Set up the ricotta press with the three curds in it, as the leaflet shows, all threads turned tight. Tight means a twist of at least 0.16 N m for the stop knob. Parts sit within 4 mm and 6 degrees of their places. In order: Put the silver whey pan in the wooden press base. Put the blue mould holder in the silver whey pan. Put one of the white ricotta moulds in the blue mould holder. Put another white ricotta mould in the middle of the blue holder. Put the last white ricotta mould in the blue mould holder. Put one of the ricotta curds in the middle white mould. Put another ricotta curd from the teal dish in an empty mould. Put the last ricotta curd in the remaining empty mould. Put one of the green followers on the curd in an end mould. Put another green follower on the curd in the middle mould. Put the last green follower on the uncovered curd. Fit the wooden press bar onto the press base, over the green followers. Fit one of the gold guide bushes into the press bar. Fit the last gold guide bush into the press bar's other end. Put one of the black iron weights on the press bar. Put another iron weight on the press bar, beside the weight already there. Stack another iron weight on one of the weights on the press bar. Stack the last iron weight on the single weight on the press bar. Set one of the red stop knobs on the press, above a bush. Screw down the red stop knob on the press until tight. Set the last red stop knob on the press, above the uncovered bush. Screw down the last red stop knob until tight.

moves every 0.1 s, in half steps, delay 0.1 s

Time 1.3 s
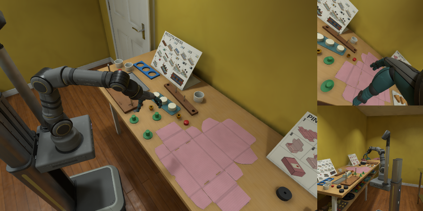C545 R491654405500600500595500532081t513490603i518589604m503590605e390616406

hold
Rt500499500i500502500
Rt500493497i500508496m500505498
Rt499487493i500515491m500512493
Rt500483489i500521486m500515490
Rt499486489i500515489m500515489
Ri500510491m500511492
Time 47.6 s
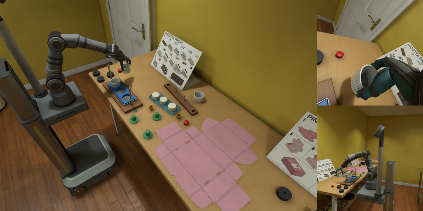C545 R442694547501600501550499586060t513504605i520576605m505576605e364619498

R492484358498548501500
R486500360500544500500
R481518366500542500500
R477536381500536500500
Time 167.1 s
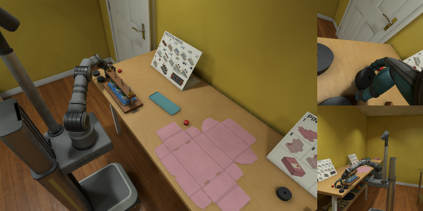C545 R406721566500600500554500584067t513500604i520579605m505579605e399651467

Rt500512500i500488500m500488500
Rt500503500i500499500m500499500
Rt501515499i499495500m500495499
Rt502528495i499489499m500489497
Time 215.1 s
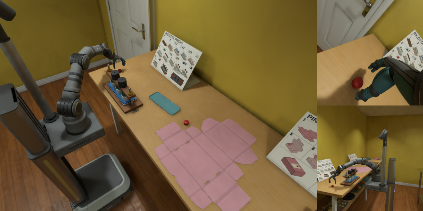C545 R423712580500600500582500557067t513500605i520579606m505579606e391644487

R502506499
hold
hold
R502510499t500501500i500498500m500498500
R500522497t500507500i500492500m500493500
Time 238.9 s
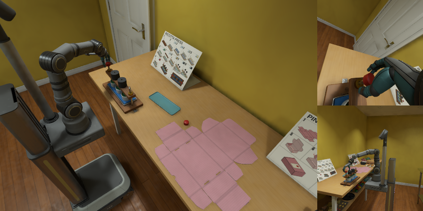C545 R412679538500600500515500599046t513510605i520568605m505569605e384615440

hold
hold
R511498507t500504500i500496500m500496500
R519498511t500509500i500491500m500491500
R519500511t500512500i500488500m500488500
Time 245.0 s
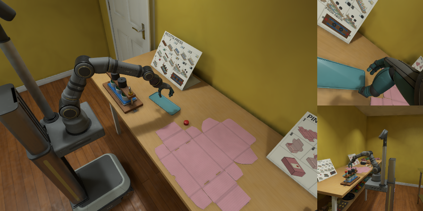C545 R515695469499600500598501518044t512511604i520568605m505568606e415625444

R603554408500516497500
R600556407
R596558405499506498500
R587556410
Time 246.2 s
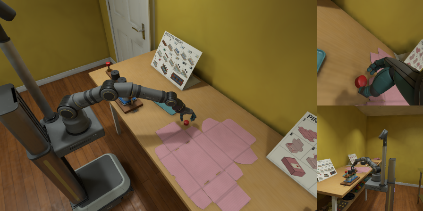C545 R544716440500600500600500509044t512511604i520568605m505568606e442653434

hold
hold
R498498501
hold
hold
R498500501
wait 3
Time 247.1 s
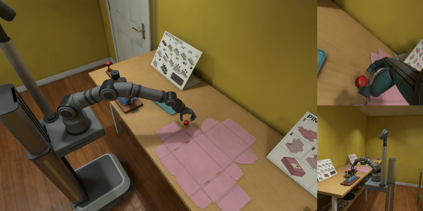C545 R544716440500600500600500509044t512511604i520568605m505568606e442652434

R500510500
R500522500
R500530500
R500528500
R500522500
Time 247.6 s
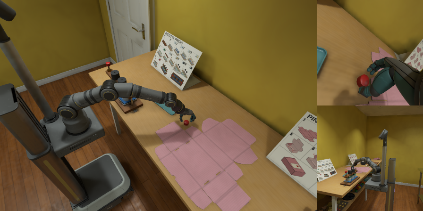C545 R544718440500600500600500509044t512511604i520568605m505568606e442653434

R500518500
hold
R500506500
hold
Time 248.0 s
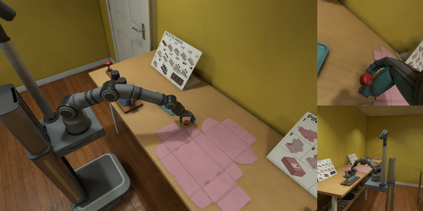C545 R544722440500600500600500509044t512511604i520568605m505568606e443654434

hold
hold
Rt500506500i500494500m500494500
Rt500511500i500489500m500488500
Rt500512500i500488500m500488500
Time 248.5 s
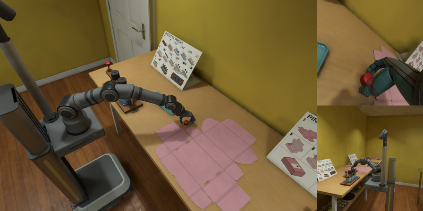C545 R544722440500600500600500509038t512514604i520564605m505565606e443655434

Rt501504500i500499500m500498499
Rt501508498i499498499m500497498
Rt501514496i499495498m500494497
R500498500t501514496m500493497
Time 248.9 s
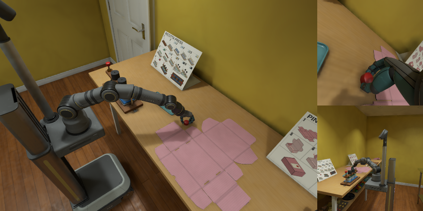C545 R544722440500600500600500509025t513521604i520558605m506559605e443654434

R500496500t500514496i499492498m499491497
R498490501t500511498i499494499m499492498
R494480502t500508498i499495499m500493498
R482470509
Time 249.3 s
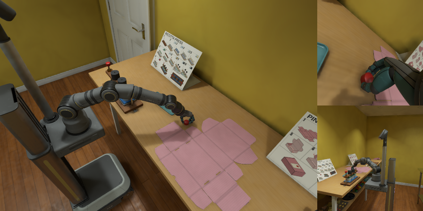C545 R544721440500600500600500509024t513521604i520557605m505558605e443654434

R462462519m500494499
R439450532t500510498i500496500
R417440544
R402432550t500511498i500496499m500494498
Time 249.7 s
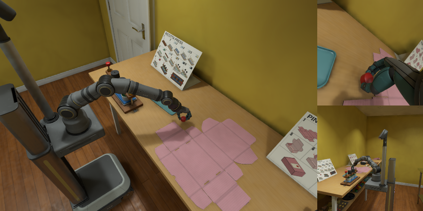C545 R538715444500600500600500509024t513521604i520557605m505558606e438646436

R393430555t500512497i499495498m500493497
R392430556t501514496i499494498m500492497
R390430557t501515496
R392428556
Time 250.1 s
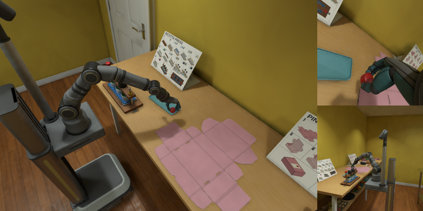C545 R521704452501600500600499509024t512521604i520557605m505558605e424630440

R390428554
R389430553
R389430553
R388432551
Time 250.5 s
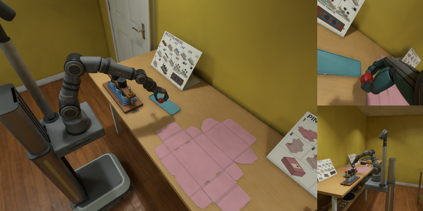C545 R503692461501600500600499509023t512521604i520557605m505558605e407620441

R387432550
R383436548
R381438546
R381442539
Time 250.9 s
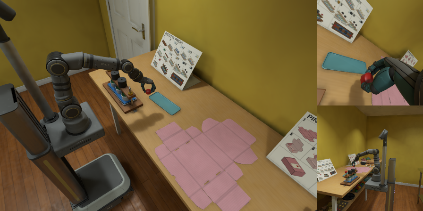C545 R484682469501600500600499509023t512521604i520557605m505558605e390615436

R382448533
R393458525
R411468519
R434484513
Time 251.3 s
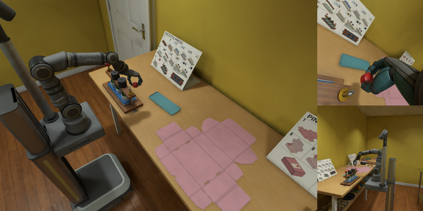C545 R466674474501600500600499509023t512521604i520557605m505558605e376615428

R458502507
R480510503t500512497i499496499m500493498
R493510501t500509497i500497499m500495498
hold
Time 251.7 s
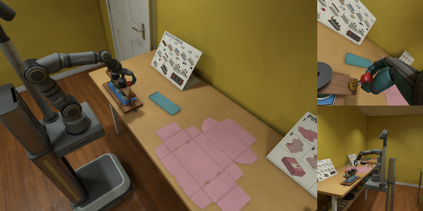C545 R458673476500600500600500509024t512521604i520557605m506558605e370617424

Rt500510498
hold
hold
hold
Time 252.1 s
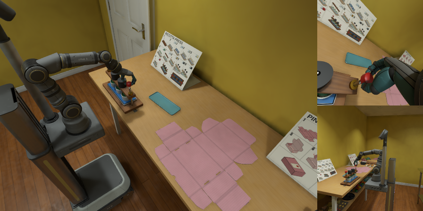C545 R458674476500600500600500509024t512521604i520557605m506559605e370617424

hold
R504500499
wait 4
R501504502
R501508502
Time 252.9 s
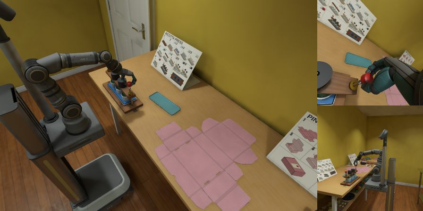C545 R458674476500600500600500509024t512521604i520557605m506559605e370617424

R501512502498500501500t502510498i499497500
R500514500
R500514500
R500514500
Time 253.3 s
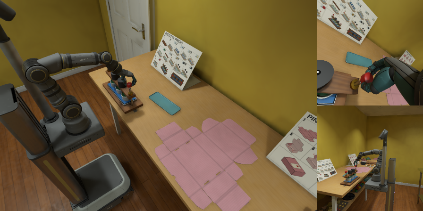C545 R458676476500600499600500509024t513522604i520558605m506559605e371616425

R503514500
R503512500
R503508500
hold
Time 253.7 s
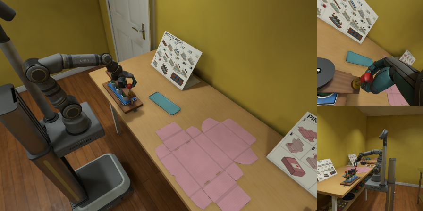C545 R458678476500600499600501509024t513522604i520558605m506559605e371616425

R501502502t500510497i499495499m499494498
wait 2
Ri500496499
R502500499500502500500
R502500499500514500500t501512497i500495498m500493498
R503498498503532500500t501513497
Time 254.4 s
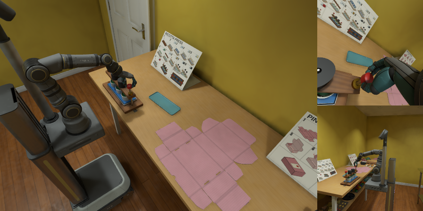C545 R458678476500600499600500508024t512522604i520557605m505559605e371616425

R503498498503568500500i499495499
R503498498501600502500
R503500498500626500500
R502500499499636498500
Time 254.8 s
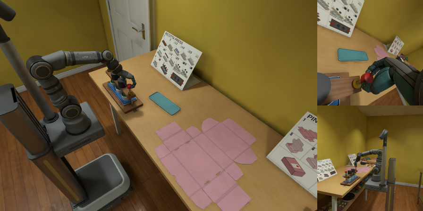C545 R458678476499600500596501471024t513522604i520557605m505559605e373616429

R502500499499640498500i499494499m500492498
R500498497500640500500t500511497m500493498
R500498497498640501500t500509498i499495499
R499500498498640501500t500511497
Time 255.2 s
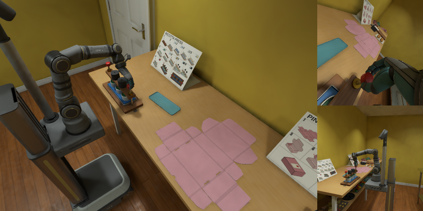C545 R459678476500600501547501412024t513522604i520557605m505559605e389615440

R499500498498640501500
R497500500498634501500
R497498500498598501500t500513496i499494498m500492498
R497498500498556501500t500514496i499493498
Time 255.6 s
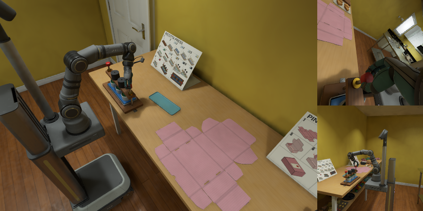C545 R459678475500600501473500404024t513522604i520557605m505559605e405621448

hold
hold
hold
hold
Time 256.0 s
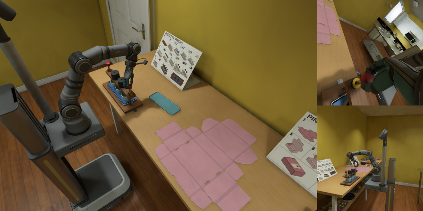C545 R459678475499600500457499410024t513522604i521557605m505559605e409623450

R500498500500500500500
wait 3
R500500500500500500500
hold
hold
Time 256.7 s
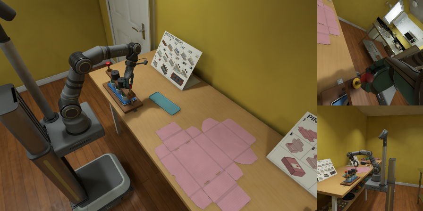C545 R459678475499600499457499410023t513522604i521557605m505559605e409623450

hold
R497498500502492499500t500510497i499495499m500494498
R496498501503484498500t500503499i500498499m500498499
R494496502503472498500t500499500i500501500m500501500
R496498501502458499500i500501500
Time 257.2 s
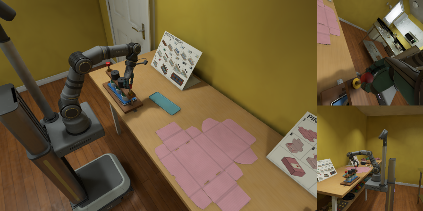C545 R459678475499600499459499409024t513521604i521557605m505559605e409623450

R496498501502426499500t499499500i500502500m500502500
R497498500502394499500t499498500i500502500m500503500
R499498498500372500500t499494500i500505500m500506500
R502498499500362500500t499489500i499512500m500510500
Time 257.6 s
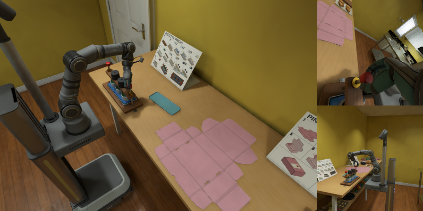C545 R458678476500600501492501400029t513519604i521561605m505561605e403620447

R502498499499358498500t500485501i499517500m500514500
R502498499499358498500t500485500i499515500m500513500
R499498498499358498500i500508500
R500498500500358500500
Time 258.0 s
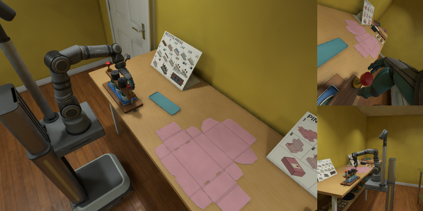C545 R458678476500600501564501424059t512505605i520577605m506576606e386615438

R500498500500358500500
R506498501502366499500
R521498501500402497500
R539498505
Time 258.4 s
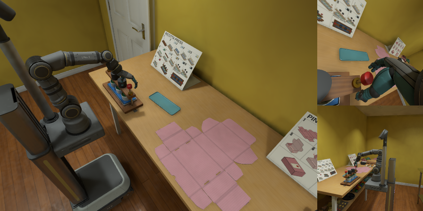C545 R458678476499600500600501492067t512500604i520580605m506579606e372616428

R543498507
R537500509
R524500514
R516500521
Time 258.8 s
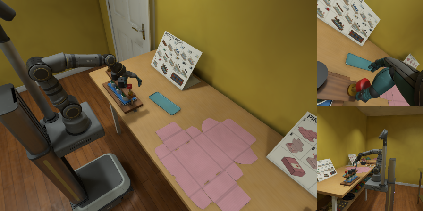C545 R464678477500600500599500516069t512499604i520580605m506579606e374616427

R520500525t501503501
R524500524
R529500515t501506501
R531500504t500509502
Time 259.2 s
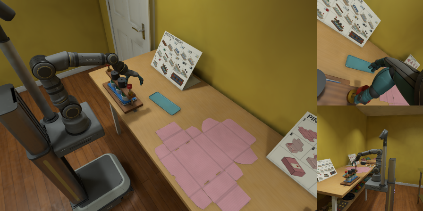C545 R466678480500600500599500516074t513493604i520580605m506579606e377615430

R531500491t499510502
R528502481t497510501
R520502470t495509501
R512502463t492506500
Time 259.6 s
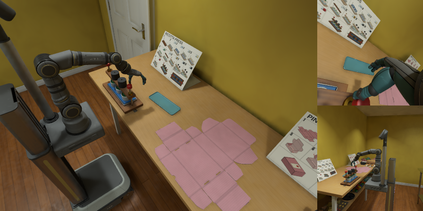C545 R470678480500600500599500515068t519499605i520580605m506579606e380615431

R498502461t489503500
R487502467500498500500t487497499
R476502476t488492499
R470504488t492487498
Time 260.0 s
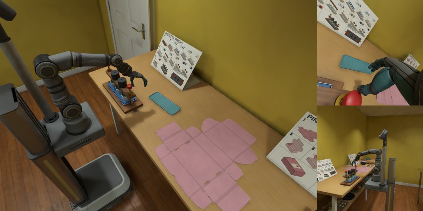C545 R471678475500600500599500515055t514512605i520580605m506579606e379615430

R470502500t497485498
R473500514t501487498
R480500526t504490499
R487500533t507493500
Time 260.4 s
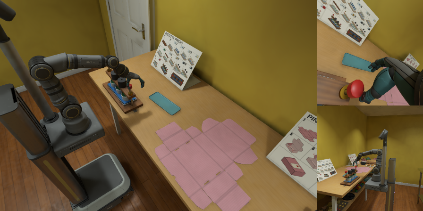C545 R467678474500600500599500516068t504499603i520580605m506579606e375615428

R500500533t508497501
R510500530t508501501
R521502524t507504501
R527502515t505506501
